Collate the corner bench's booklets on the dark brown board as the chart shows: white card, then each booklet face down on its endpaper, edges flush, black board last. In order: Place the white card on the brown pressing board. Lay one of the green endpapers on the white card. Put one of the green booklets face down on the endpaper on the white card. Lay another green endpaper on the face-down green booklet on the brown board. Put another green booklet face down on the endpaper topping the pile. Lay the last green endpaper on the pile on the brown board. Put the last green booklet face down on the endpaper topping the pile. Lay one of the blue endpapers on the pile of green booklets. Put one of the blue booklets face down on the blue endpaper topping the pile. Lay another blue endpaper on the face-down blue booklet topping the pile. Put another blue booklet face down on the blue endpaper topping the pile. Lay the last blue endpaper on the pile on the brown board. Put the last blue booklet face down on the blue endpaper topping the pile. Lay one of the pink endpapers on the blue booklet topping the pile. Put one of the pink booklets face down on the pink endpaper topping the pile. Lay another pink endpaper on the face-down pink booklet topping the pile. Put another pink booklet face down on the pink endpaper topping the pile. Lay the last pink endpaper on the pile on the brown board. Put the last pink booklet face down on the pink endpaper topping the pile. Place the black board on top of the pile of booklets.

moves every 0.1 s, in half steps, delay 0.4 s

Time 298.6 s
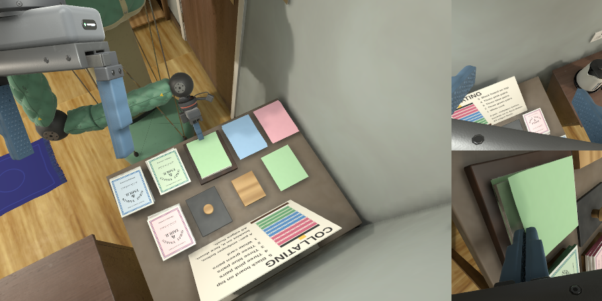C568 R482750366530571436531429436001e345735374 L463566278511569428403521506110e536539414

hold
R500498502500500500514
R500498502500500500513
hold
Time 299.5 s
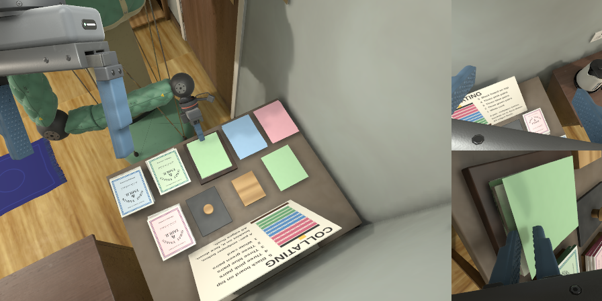C568 R483750366530571436530429436014e345735374 L463566278511569428403521506110e536539414

R495486514498500498500
R498466506494500496500
R500450500490500497500
R500442498488500495500
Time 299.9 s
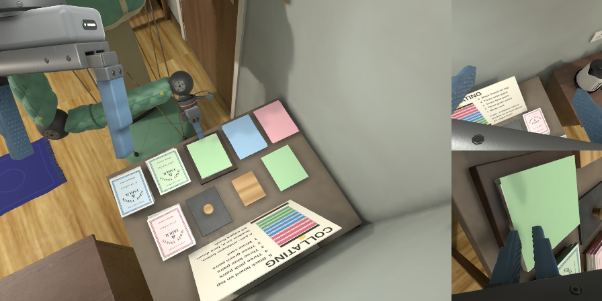C568 R481749368530571436530429436014e345735376 L463566278511569428403521506110e536539414

R502452500490500495500e515496483
R500476500e511498487
Re510498493
R498498502
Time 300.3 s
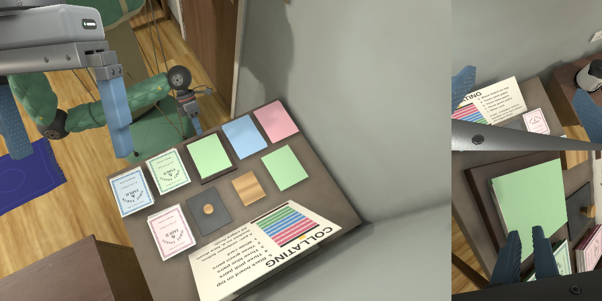C568 R481742369531567433529426439014e345735375 L463566278511569428403521506110e536539414

hold
R496496498504508492510
R487496491511524475500
R479496485516538459500
R473496482519544449500
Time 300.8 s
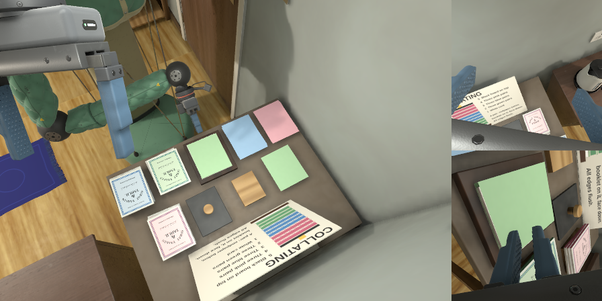C568 R481738368533564431527423442014e346735373 L463566278511569428403521506110e536539414

R469496478522552439500e456510569
R466496474526556434500
R464496472528560430500
R464496472528560428500
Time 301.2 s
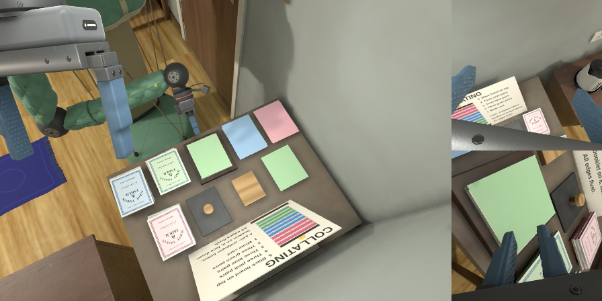C568 R479737366532564430506425434024e343737380 L463566277511569428403521506110e536539414

R464496474528558426500e468502596
R464496474528556428500e476498592
R464496474528556430500e484496593
R466498474528556430500e494492599
